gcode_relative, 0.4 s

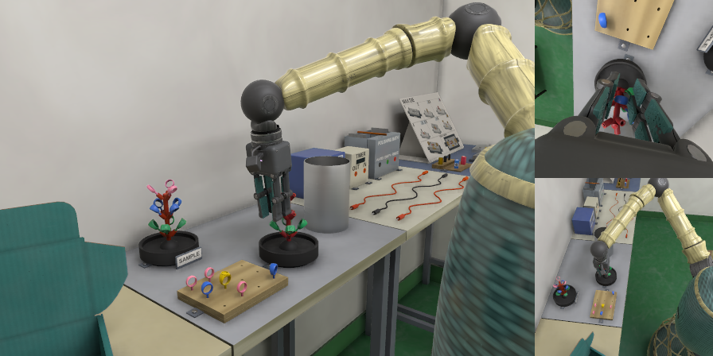R 631 -192 951, -1 -13 -99, 100 -3 -1, 26. Camera 41 515 1261, 63 -73 -26, -76 -65 -2

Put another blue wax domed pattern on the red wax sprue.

G91 G1 X0.2 Y4.4 Z4.4 A0.0 B0.0 C0.0 S27.9
